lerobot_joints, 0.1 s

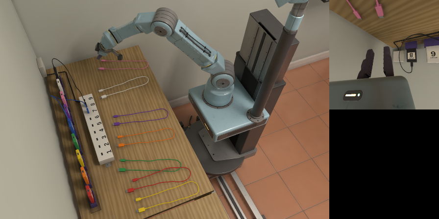R joints 26 40 -17 91 22 22 -43, 584 -400 118, 41 -35 -85, 41 90 -17, 24. Torso joints 456. Base. Camera 727 872 1303, -23 -55 -80, -93 38 0
{"j1.pos": 25.6, "j2.pos": 39.9, "j3.pos": -17.3, "j4.pos": 91.5, "j5.pos": 21.6, "j6.pos": 22.2, "j7.pos": -43.0, "grip.pos": 33, "t1.pos": 456.4, "forward.pos": 0.0, "left.pos": 0.0, "turn_left.pos": 0.0}

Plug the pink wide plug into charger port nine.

{"j1.pos": 30.2, "j2.pos": 42.8, "j3.pos": -14.2, "j4.pos": 88.0, "j5.pos": 20.3, "j6.pos": 33.5, "j7.pos": -45.5, "grip.pos": 33, "t1.pos": 456.4, "forward.pos": 0.0, "left.pos": 0.1, "turn_left.pos": 0.0}
